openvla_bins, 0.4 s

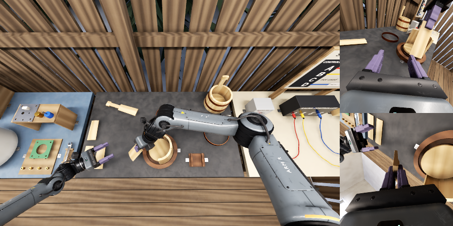R -157 178 681, -50 56 66, 68 -21 70, 12. L -338 207 743, 81 -40 42, 57 71 -42, 67. Base. Head 0 66. Camera 1709, 0 -41 -91

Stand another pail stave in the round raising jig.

153 157 116 172 158 52 0 93 153 143 91 71 67 181 128 128 128 128 128
